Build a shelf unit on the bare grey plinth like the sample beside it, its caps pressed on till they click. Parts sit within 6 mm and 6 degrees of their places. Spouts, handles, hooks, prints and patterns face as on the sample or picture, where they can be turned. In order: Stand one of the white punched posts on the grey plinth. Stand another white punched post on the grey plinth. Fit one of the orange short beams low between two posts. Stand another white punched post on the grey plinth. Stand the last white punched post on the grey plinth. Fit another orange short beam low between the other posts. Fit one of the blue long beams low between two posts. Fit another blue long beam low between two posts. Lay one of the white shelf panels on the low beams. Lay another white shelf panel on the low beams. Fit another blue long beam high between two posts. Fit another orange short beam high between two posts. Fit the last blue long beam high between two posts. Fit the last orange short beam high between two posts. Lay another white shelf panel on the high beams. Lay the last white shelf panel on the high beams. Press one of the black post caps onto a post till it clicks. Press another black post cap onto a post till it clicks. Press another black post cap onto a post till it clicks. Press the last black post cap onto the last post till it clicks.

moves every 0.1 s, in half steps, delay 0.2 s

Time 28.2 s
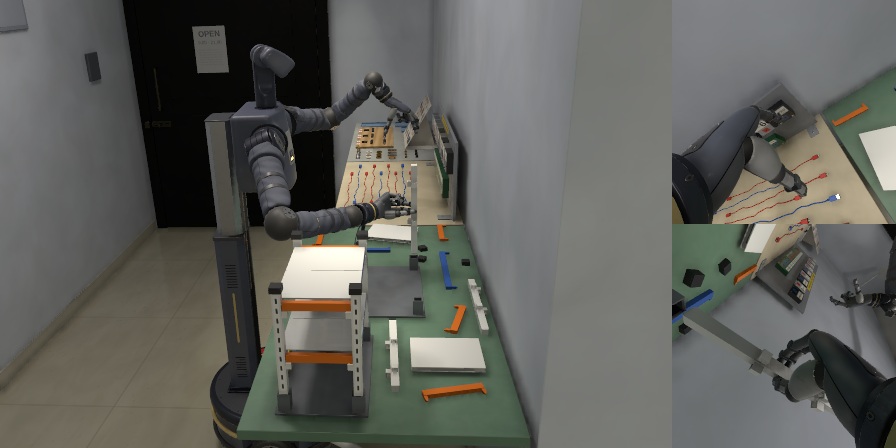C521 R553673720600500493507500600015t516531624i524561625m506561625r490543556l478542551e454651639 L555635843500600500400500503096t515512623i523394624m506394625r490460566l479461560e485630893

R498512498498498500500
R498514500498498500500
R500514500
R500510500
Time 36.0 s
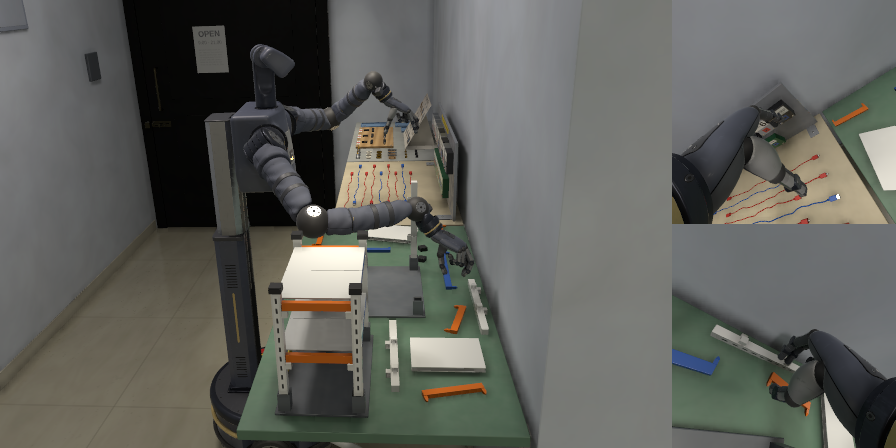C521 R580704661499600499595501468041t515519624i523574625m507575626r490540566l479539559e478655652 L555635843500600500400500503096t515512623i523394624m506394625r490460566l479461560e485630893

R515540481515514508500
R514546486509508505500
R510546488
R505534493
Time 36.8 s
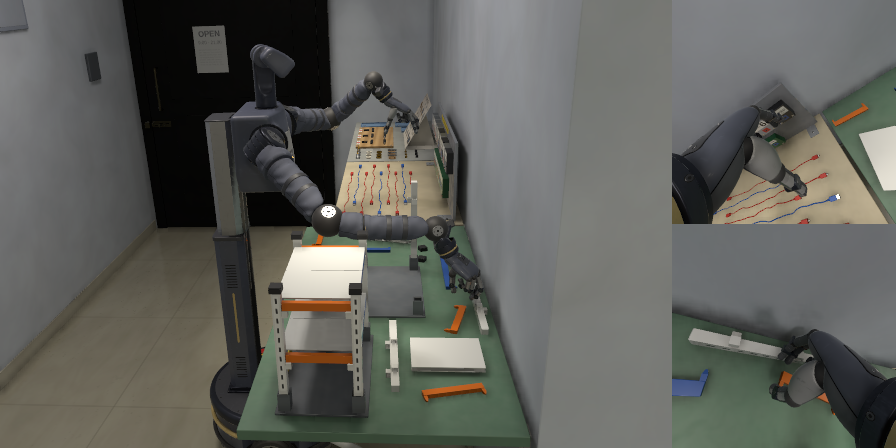C521 R584717657493599513590512459041t515519624i523574625m507575626r490540566l479539559e485657660 L555635843500600500400500503096t515512623i523394624m506394625r490460566l479461560e485630893

hold
Rt503502500i501503500
Rt526515499i501516500m500511502r500500502l500500501
Rt547535487i503545491m499538501r498507531l500498511
Rt547554470i502553481m499558491r494546554l493517538
R500500500t522562457i501543478m498555481r490591535l482558540
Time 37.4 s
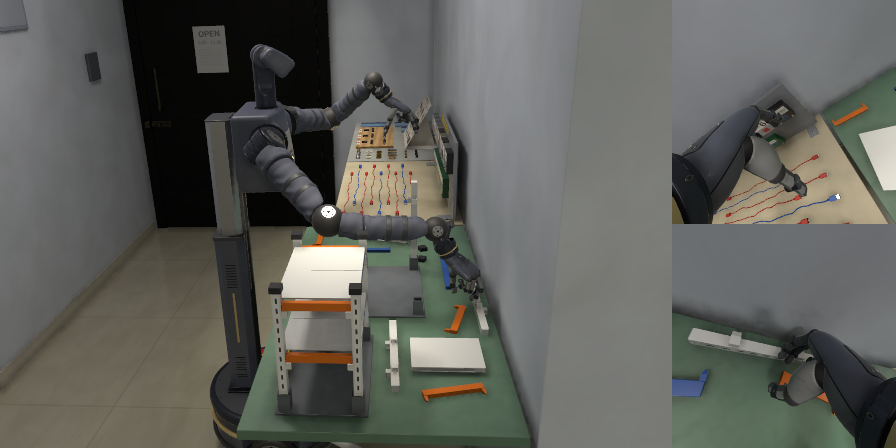C521 R584717657493599512590512459042t533527625i524586626m507582628r491540569l479539560e485657660 L555635843500600500400500503096t515512623i523394624m506394625r490460566l479461560e485630893

Rt493551462i500525481m498540475r491591500l480581511
Rt486530477i500512489r500552482l488559490
Rt493509494i500503497m499506495r499516489l496523487
Rt497498505i502497503m500488507r500499500l498504496
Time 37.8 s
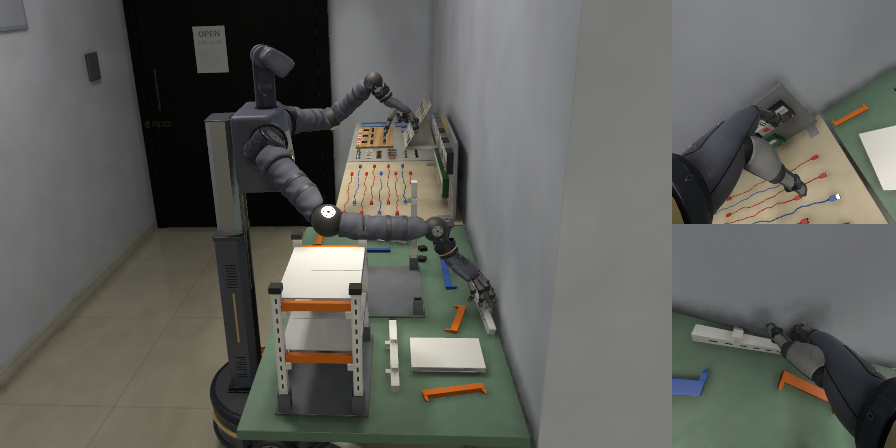C521 R583718657492599512590512459026t562600576i526636605m504645611r480635607l460614594e485658660 L554634843500600500400500503096t515512623i523394624m506394625r490460566l479461560e485630893

Rt493489514i502491507m500432513r503455517l500486508
Rt484483516i501481513m501399480r509410496l511443510
Rt477482513i503482511m501418447r509412456l519423479
Rt481488505m501466447r505451439l516443454
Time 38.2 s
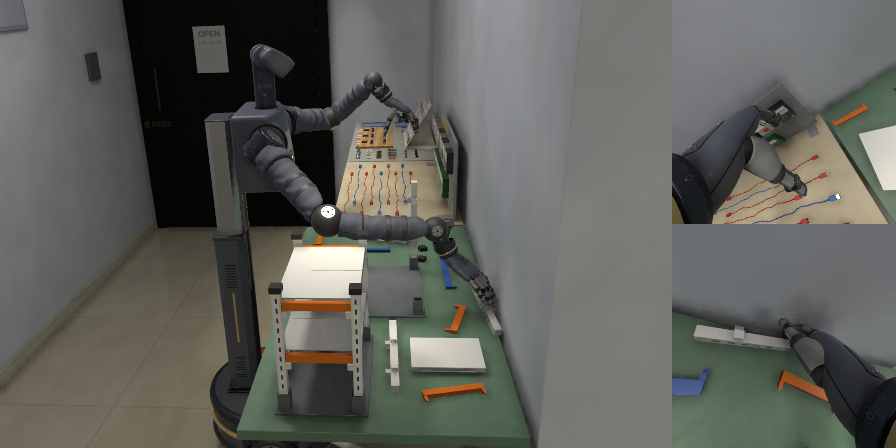C521 R584717656493599512590511459004t555594586i527629610m504597626r482610618l459607597e485657660 L555635843500600500400500503096t515512623i523394624m506394625r490460566l479461560e485630893

Rt489497499i501492504
Rt497498500m500499493l502499481
Rt500498501m500501495r500500496
R500504500i500499500r500500499l500501498
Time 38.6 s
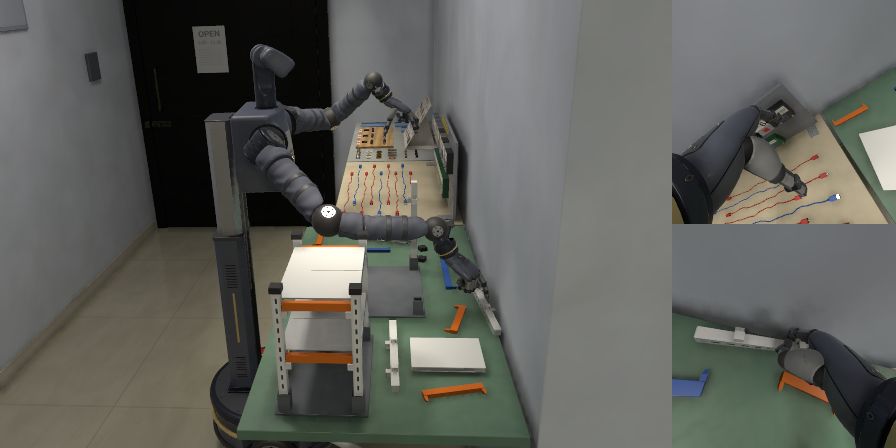C521 R584717657493599512590512459000t533581593i529612621m505539569r490538561l478537558e485658660 L555635843500600500400500503096t515512623i523394624m506394625r490460566l479461560e485630893

R498510498500502498500m500501497
R497522496t499499500
R500532498
R500532500
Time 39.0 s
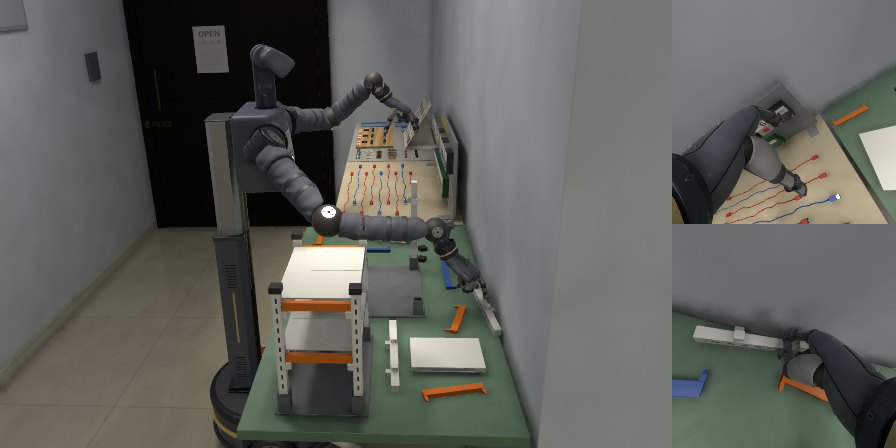C521 R584720656494599512590511458000t533579594i529610621m505540564r490538559l478538555e485658660 L555635843500600500400500503096t515512623i523394624m506394625r490460566l479461560e485630893

R496532501
R496532501i499496502
Ri498496502
Ri498495502
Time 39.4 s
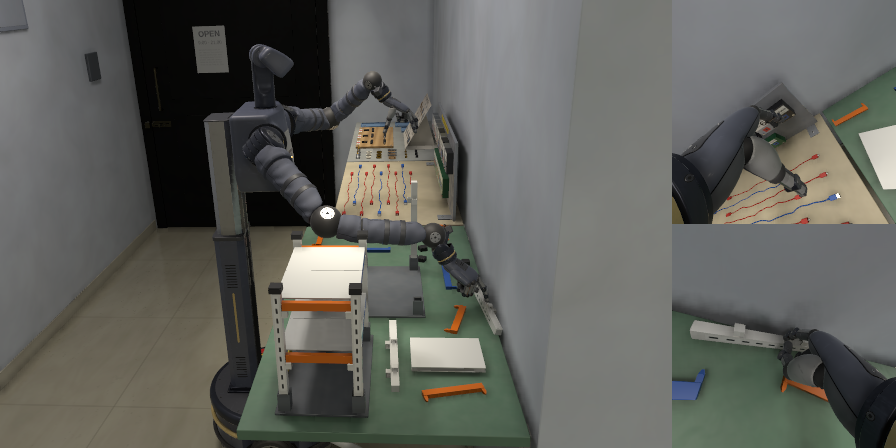C521 R584721656497599512590507458000t533578594i530614620m505540564r490538559l478538555e484660661 L554634843500600500400500503096t515512623i523394624m506394625r490460566l479461560e485630893

R496526499i498493503
hold
hold
R494520499i497492503
R494510499i497491504
